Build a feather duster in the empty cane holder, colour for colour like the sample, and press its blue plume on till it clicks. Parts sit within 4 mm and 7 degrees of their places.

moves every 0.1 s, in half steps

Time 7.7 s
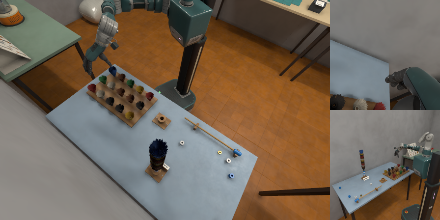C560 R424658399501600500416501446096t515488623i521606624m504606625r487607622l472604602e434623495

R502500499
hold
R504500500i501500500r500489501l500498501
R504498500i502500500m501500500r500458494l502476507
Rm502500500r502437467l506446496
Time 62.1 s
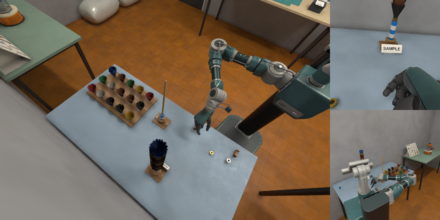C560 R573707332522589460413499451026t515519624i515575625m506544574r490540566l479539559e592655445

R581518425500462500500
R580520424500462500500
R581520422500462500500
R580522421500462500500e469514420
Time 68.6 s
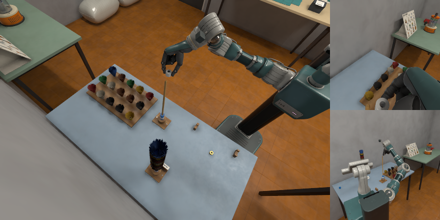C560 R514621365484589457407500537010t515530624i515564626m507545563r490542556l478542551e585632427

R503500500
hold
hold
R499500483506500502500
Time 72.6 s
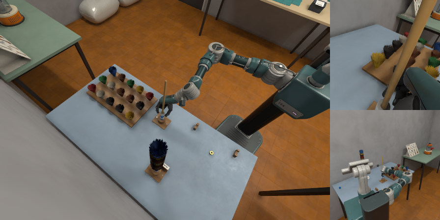C560 R511700358481591464407495537022t516521624i515573626m507543572r490540562l479540555e587654437

Rm500500502r500500502
Rr500500502l500500502
Rr500500502
Rr500500502l500500502
Rr500500502
R505496504t500498500i500502500l501500501
R511490520t500497500i500503500
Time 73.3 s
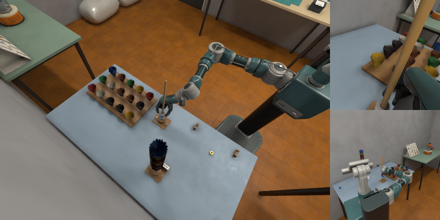C560 R511700359481591464407495537023t515520624i515574626m507543574r490540566l479540559e587654438

R524480537500498500500
R552476537500494500500
R579478521500490500500
R594488483498486499500
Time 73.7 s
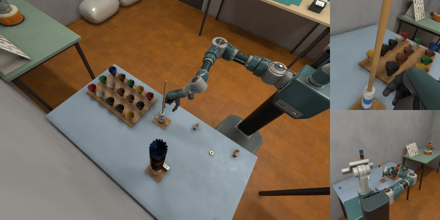C560 R523696364482591463405494532026t515518624i515576626m507543574r490540566l479540559e593652447

R594500447498486499500
R588510420500486497500
R580514411500484497500
R573514407498484499500e468502448
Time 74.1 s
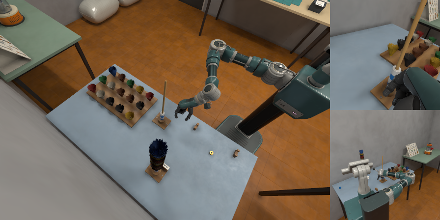C560 R539698350487591461403496523026t515518624i515576626m507543574r490540566l479540559e591653444

R568514403498486499500
R563514401498486499500
R559518398498486499500
R555516397498486499500
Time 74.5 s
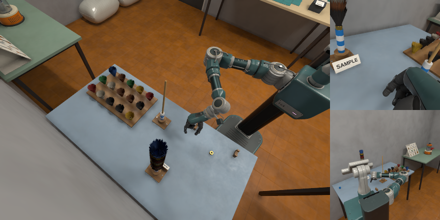C560 R552701329492591459401497513026t515518624i515576626m507543574r490540566l479540559e583655429

R552516394498486499500
R548516393498486499500
R546516392498486499500
R543516392498486499500e491508407
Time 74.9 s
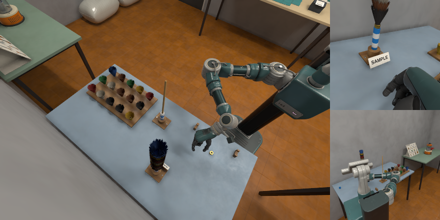C560 R563705304498591458400498502026t515518624i515576626m507543574r490540566l479540559e579658408

R541516392497486500500
R536514391497486500500
R536516388498486499500
R532516387498486499500
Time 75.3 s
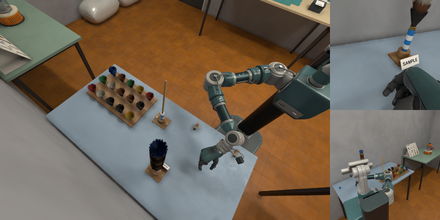C560 R570709280503590457400499491026t515518624i515576626m507543574r490540566l479540559e579660388

R529516387497486500500
R526514388497486500500
R525514386499486502500
R522514386500486500500
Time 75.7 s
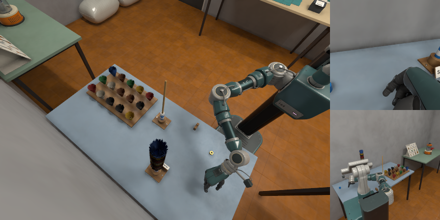C560 R574712259507590457402499482026t515518624i515576626m507543574r490540566l479540559e585663367

R519516387498486499500
R515514386497486500500
R512514391497486500500
R509510410497490500500
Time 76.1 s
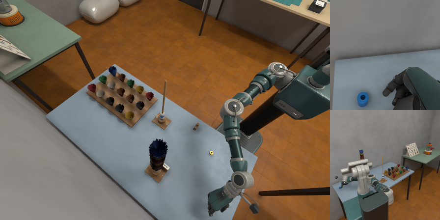C560 R578716232513590458404500471026t515518624i515576626m507543574r490540566l479540559e597665346

R504508435497494500500
R500502466499496502500
R499500489
hold
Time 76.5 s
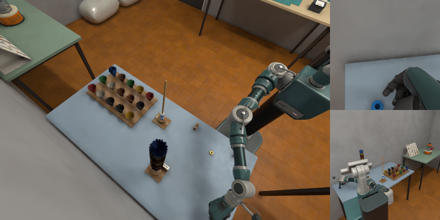C560 R578717226514589457405500468026t515518624i515576626m507543574r490540566l479540559e606665337

R500498503
hold
R500500500
R499512492
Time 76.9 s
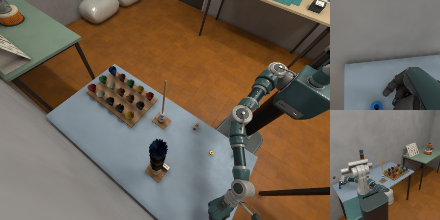C560 R577717225514589457405500469026t515518624i515576626m507543574r490540566l479540559e606665337

R499526486
R499534489
R501534496
R502522501
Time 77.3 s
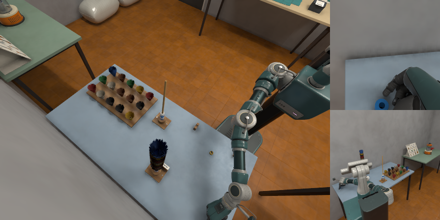C560 R577724223514589457405500469026t515518624i515576626m507543574r490540566l479540559e611668333

hold
Rt499500500
Rt499504500i500496500
Rt499506500i500494500
Ri500494500
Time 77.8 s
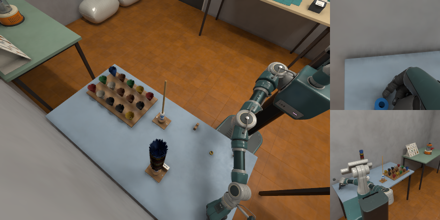C560 R577724223514589457405500469025t516519625i515573626m507543574r490540566l479540559e612668333

Rt499505500i500494500
Rt499505500i500494500
Rt499505500i500493500
Rt498506500i500493500
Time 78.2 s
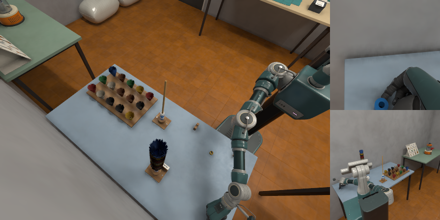C560 R577724223514589457405500469014t516525625i515565626m507543574r490540566l479540559e612668333

Rt499506500i501493500
Rt499504499
Rt499506498i501494498r500500499
Rt499511497i501490496m500500497r500500497l500500498
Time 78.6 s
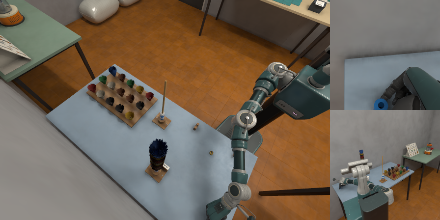C560 R577724223514589457405500469011t516526625i516561626m507543574r490540566l479540559e612668333

Rt500511497
R500498503m500500497r500500497l501500497
R495484512500502500500m500500497r500500497
R489466528498504499500t500509498i501492498m500500497r500500497l501500498
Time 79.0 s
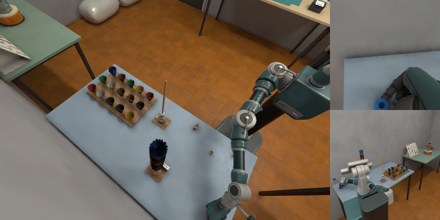C560 R576723224514589457405500469010t516527624i515561626m507544570r490540562l479540556e610668334

R477448554497506500500t500506499i501494499m500500497r500500497l500500498
R469440579499510502500m500500497r500501498
R465438592500512500500t500507499i501493498l500501499
R467438596501512498500t501508498i501492497r500502499
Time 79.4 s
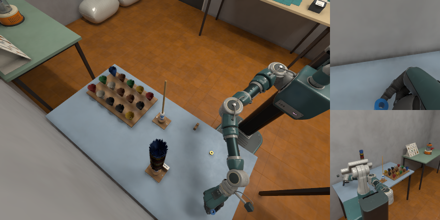C560 R570712238510589455403499476011t515527625i515561626m507544567r490540560l479540554e594662350

R470440599501512498500t501509498l500501499
R473440598500510500500t501510498i501491498m500501499r500501499
R474442600500510500500t502511497i502490497m500501498r499501498l500500498
R476442601501512498500m500500497l500501498
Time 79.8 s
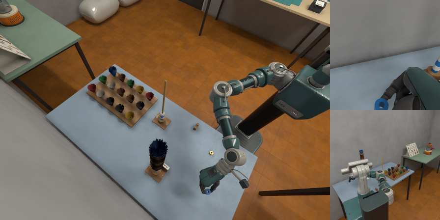C560 R564702257507589454401499483010t515528625i515561626m507545566r490542559l478541553e583656369

R477444602501512498500t501510498m500500498r500501498
R477444602501512498500
R477444602501512498500
R479444604500512500500
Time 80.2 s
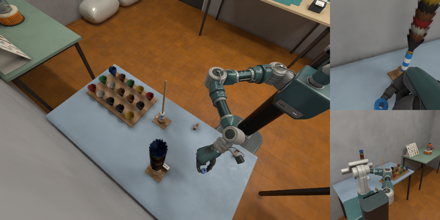C560 R558689281503589454400500493010t516527625i516561626m507545564r490543556l478542551e578651388

R482446603500512500500
R482446603501512498500
R480444602503512500500
R479444604502512501500
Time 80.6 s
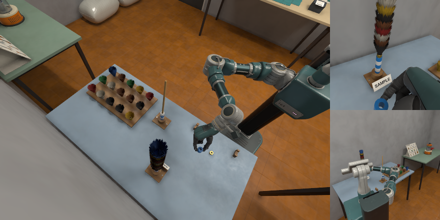C560 R554678303499589454400500502010t516527625i516561626m507545564r490543556l478542551e578647407

R479444604500512500500
R479444604501512498500
R479442601501512498500t502511497i501490497m500500499
R477444599501512498500
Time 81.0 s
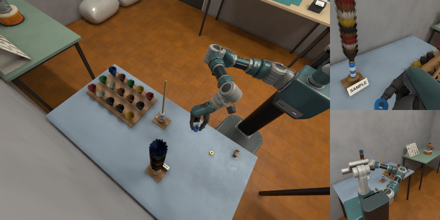C560 R549666324495589454401500511010t516527625i516561626m507545563r490543556l478542551e582645424

R476442598500512500500t502509498i501492498
R471440597502512501500t501506499i500494499m500500501r500500501l500499501
R468438594502512501500m499500503r500499502l501499502
R465434589500512500500m499499504r500499503
